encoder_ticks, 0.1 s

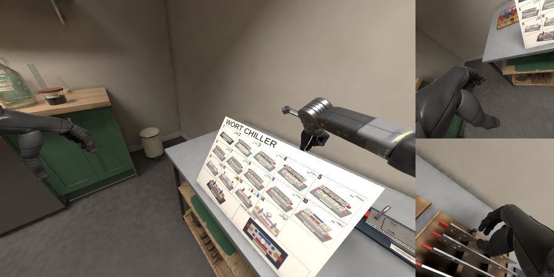R joints 118 37 -108 54 -111 79 -105, 711 -419 115, -1 0 -100, 56 -83 -1, 14, tips 15 33 125, 24 62 125, 7 61 125, -10 41 66, -22 40 59. L joints 96 70 -38 111 91 -98 19, 461 334 260, 0 0 -100, -94 34 0, 84, tips 15 3 124, 21 -96 126, 4 -96 125, -13 -97 122, -28 -96 106. Torso joints 141. Base. Head 1 18. Camera 210 2 475, 85 1 -53, 1 -100 0
3390,2468,824,2666,787,2949,855,14,15,33,125,24,62,125,7,61,125,-10,41,66,-22,40,59,3145,2849,1614,3309,3088,933,2263,84,15,3,124,21,-96,126,4,-96,125,-13,-97,122,-28,-96,106,141,0,0,2048,2055,2256

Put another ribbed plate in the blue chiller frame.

3374,2471,821,2675,777,2933,874,14,15,33,125,24,62,125,7,61,125,-10,41,65,-21,39,59,3145,2849,1614,3309,3088,933,2263,84,15,3,124,21,-96,126,4,-96,125,-13,-97,122,-28,-98,106,141,0,0,2048,2055,2256
